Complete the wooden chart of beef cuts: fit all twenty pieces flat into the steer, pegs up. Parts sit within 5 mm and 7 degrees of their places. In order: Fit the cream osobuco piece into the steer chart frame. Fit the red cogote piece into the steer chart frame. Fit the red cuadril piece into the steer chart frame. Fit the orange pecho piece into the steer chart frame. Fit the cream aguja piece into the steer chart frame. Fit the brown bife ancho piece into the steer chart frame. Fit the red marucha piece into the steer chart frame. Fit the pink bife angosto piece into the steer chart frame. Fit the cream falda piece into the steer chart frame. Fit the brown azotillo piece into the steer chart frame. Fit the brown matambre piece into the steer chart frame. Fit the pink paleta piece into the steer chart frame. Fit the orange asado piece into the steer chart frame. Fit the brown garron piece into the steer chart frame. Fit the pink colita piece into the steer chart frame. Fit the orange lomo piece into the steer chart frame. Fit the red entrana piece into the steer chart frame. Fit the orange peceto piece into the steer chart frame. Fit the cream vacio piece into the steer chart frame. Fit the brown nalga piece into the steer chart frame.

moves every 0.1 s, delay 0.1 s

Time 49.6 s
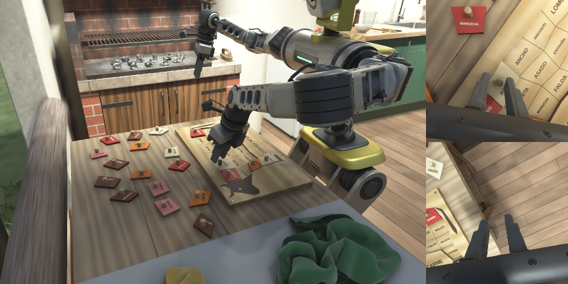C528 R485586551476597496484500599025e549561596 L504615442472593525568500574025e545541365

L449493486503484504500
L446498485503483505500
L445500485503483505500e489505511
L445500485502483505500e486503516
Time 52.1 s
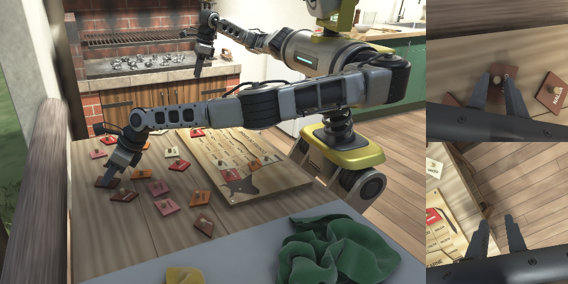C528 R485586551476597496484500599025e549561596 L428622423442582500499500600025e526559399

L500500500500500501483
hold
hold
hold
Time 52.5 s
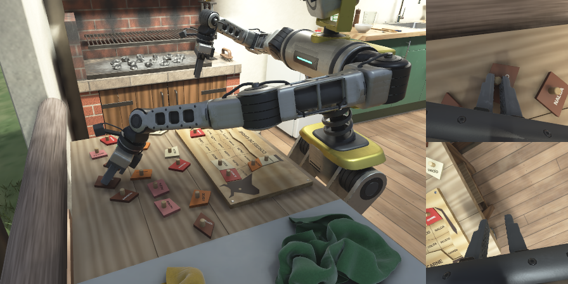C528 R485586551476597496484500599025e549561596 L428622423441581500500500600011e526559399

hold
L500500500500500500497
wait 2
L501490501
L504479502500502500500
L513471506500506500500
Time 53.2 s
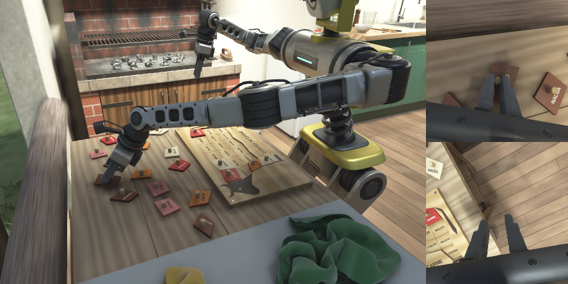C528 R485586551476597496484500599025e549561596 L428619423441581500500500600010e526558399

L524470511500510499500
L532477515500514500500e513476468
L538489518500516500500
L541497519500517499500
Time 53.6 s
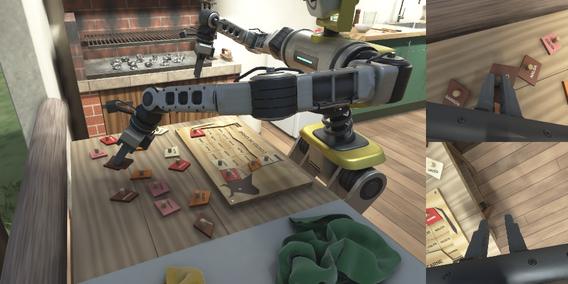C528 R485586551476597496484500599025e549561596 L439608429442581510516500599010e529549387

L541500520500518499500
L541501520500519500500
L542501520500519500500
L541500520500518500500
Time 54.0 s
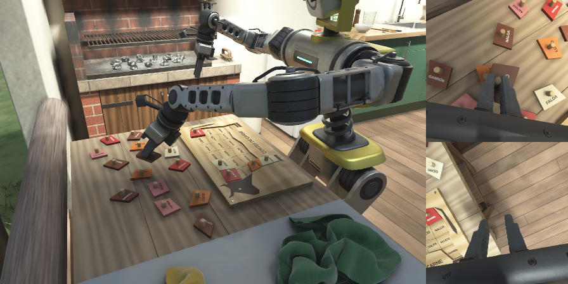C528 R485586551476597496484500599025e549561596 L457608437447581524542501591010e536546376

L541500520500518499500e511497486
L541501519500518499500e510497488
L541501519500518500500e509497490
L540501519500518500500e508499491
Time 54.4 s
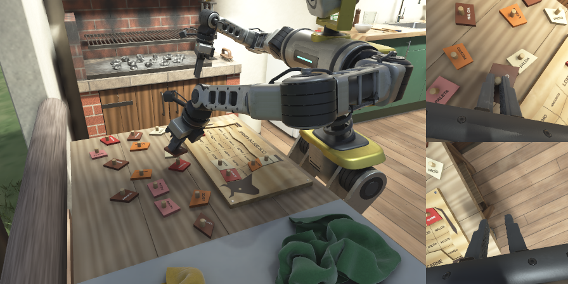C528 R485586551476597496484500599025e549561596 L475608445455581537565501576010e541545369

L540500520500517499500e506500493
L540501519501517499500e505499495
L539504518501517499500
L532510515500514500500
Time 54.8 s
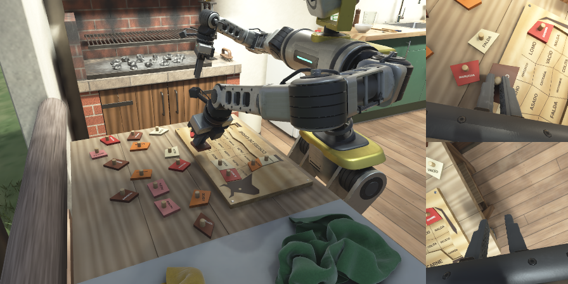C528 R485586551476597496484500599025e549561596 L493608454467581548582500557010e544544366

L525517512500511500500
L514519507
L504516502500502500500
L500509500
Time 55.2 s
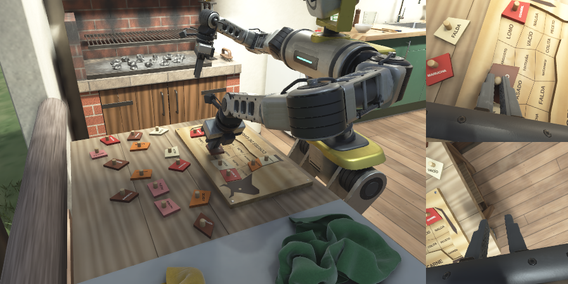C528 R485586551476597496484500599025e549561596 L502615458473581552589500545010e544548366

L500503500
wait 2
L499501500
L499503500
L500505499
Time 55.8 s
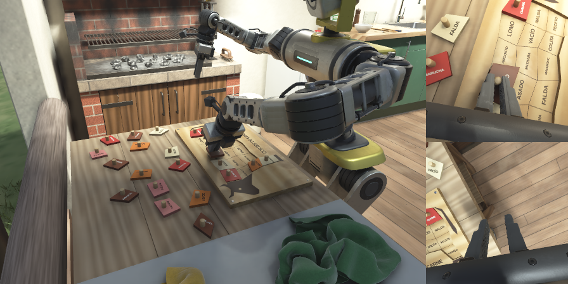C528 R485586551476597496484500599025e549561596 L501616458473581552589501545010e543550366

L500505499
L499505499
L499504499
L499504499
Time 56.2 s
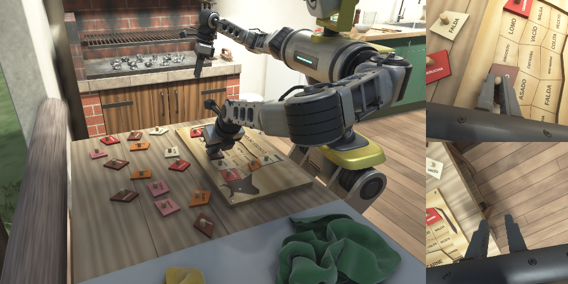C528 R485586551476597496484500599025e549561596 L501618458473581552589501545010e543551366

L499503499
L499502499
hold
hold
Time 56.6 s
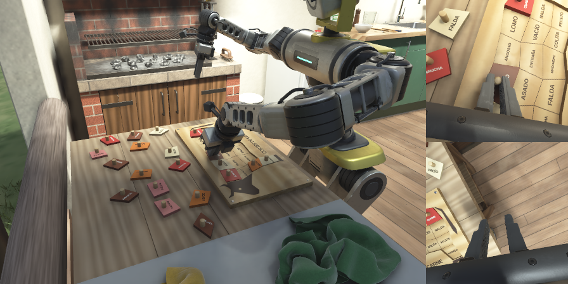C528 R485586551476597496484500599025e549561596 L501620457473581552589501545010e543552366

L499500499500500500515
hold
hold
hold
L500496500499500499500
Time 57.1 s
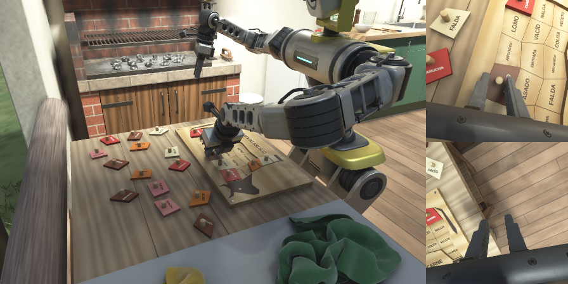C528 R485586551476597496484500599025e549561596 L501620457473581552589501545025e543552366

L498487499498500499500
L489481495496499498500e496480505
L478479489492498496500
L469483485488498494500
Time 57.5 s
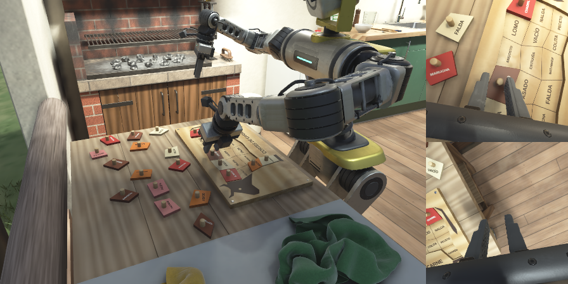C528 R485586551476597496484500599025e549561596 L499615456474583549589500545025e543547367

L465492483486498493500
L467498483487498492500
L471500485489498493500
L477500488491498495500
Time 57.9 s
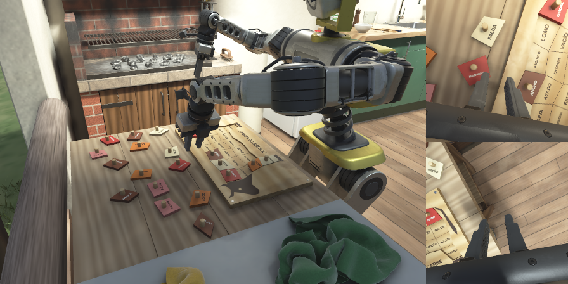C528 R485586551476597496484500599025e549561596 L485611449483593532588500548025e536541376

L483502491493498497500
L489502494496499498500
hold
hold
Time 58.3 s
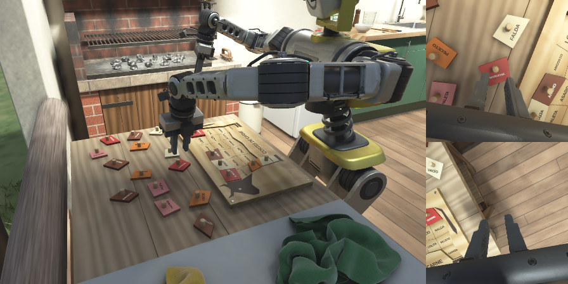C528 R485586551476597496484500599025e549561596 L477611445488597522587499550025e532541382

hold
hold
L499508502
L498516504
